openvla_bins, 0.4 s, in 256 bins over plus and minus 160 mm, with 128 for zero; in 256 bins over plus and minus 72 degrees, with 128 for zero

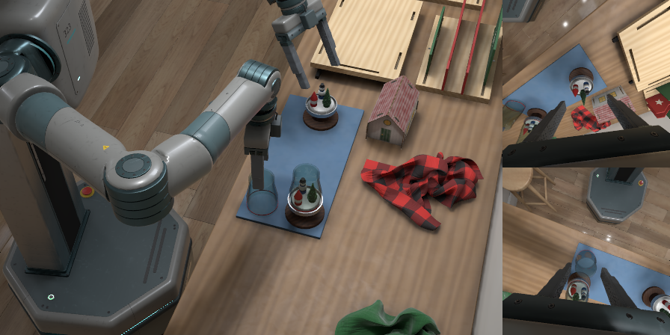R 20 4 1574, 3 65 76, 12 -76 64, 72. L 165 -231 1756, 38 82 43, 70 -56 44, 100. Camera 1333, -3 -65 -76

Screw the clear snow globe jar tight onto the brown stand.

128 128 129 128 128 128 143 114 140 163 104 150 121 199
